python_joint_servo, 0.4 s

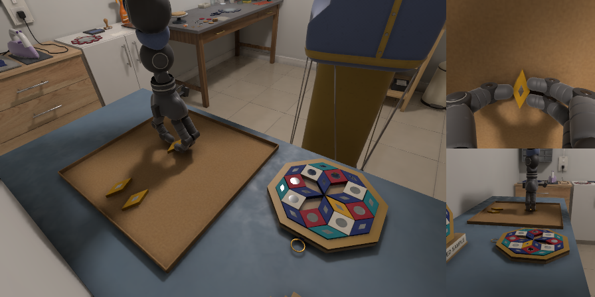R joints 109 58 -126 111 -69 2 58, 678 -428 13, 0 -1 -100, 14 99 -1, 20, tips 0 -23 159, 15 19 160, -15 21 160. Torso joints 639. Camera 1103 -26 461, -67 -38 -64, -46 89 -5
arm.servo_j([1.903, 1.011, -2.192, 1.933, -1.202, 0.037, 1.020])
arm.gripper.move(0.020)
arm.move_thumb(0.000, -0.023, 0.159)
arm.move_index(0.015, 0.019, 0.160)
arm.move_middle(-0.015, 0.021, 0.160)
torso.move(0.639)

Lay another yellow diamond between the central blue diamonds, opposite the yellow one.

arm.servo_j([1.912, 1.008, -2.186, 1.939, -1.212, 0.046, 1.020])
arm.gripper.move(0.005)
arm.move_thumb(0.000, -0.018, 0.156)
arm.move_index(0.015, 0.015, 0.158)
arm.move_middle(-0.015, 0.014, 0.158)
